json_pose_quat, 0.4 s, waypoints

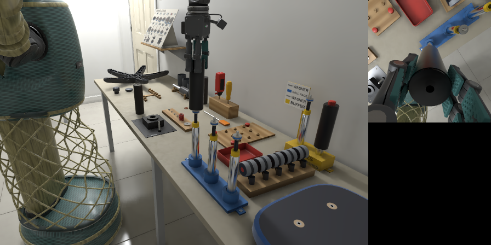R 746 -322 393, -1 1 -100, -36 -93 -1, 46. Base. Camera 755 -1142 561, -6 91 -42, 100 6 0
{"arm": {"position": [0.746, -0.322, 0.393], "rotation": [0.003, -0.983, 0.184, 0.003], "gripper": 0.046}, "base": [0.000, 0.000, 0.000]}

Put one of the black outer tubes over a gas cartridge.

{"arm": {"position": [0.745, -0.322, 0.275], "gripper": 0.037}}
